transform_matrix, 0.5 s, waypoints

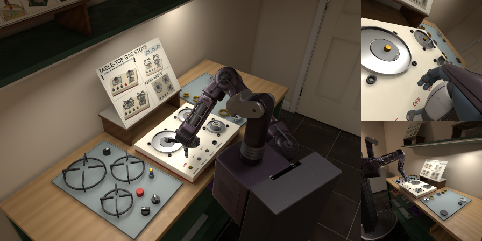R 437 -43 895, 0 -1 -100, 67 -74 0, 47, tips 12 10 104, 20 69 106, 5 70 105, -9 34 55, -18 33 50. Base. Camera -372 504 1873, 65 -41 -64, -53 -85 0
matrix: 0.740 0.673 -0.001 0.437 0.673 -0.740 -0.007 -0.043 -0.005 0.004 -1.000 0.895; gripper: 0.047; thumb: 0.012 0.010 0.104; index: 0.020 0.069 0.106; middle: 0.005 0.070 0.105; ring: -0.009 0.034 0.055; little: -0.018 0.033 0.050
base: 0.000 0.000 0.000

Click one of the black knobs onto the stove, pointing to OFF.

matrix: 0.206 0.979 -0.001 0.366 0.979 -0.206 -0.005 0.123 -0.005 0.000 -1.000 0.876; ring: -0.009 0.034 0.056; little: -0.017 0.033 0.049
